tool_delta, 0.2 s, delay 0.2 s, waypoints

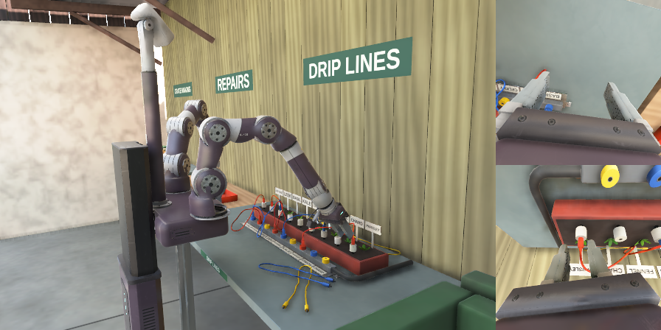R 338 487 1288, 52 83 21, -55 14 83, 32. L -186 481 1828, 0 100 0, -46 0 89, 94. Base. Camera 636, -1 17 99, 100 4 0

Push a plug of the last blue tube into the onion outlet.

R532495446503514469515 L499500500500500500500 B500500500
